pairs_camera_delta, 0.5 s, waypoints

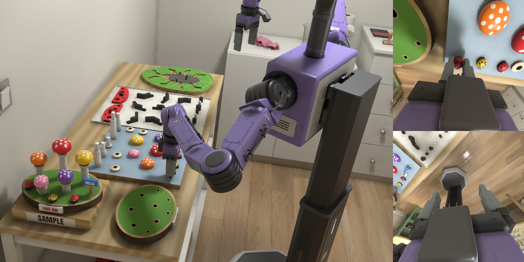R 190 -342 1789, -8 85 52, 61 -37 70, 94. L -88 134 1558, -8 85 52, 14 -51 85, 23. Camera 983, 8 -85 -52

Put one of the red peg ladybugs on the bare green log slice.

R: position x=+0 y=+0 z=+0 rotation rx=+0.0 ry=-0.1 rz=-0.1 | L: position x=-11 y=+13 z=-94 rotation rx=-0.2 ry=+0.3 rz=+0.1 grip=-23
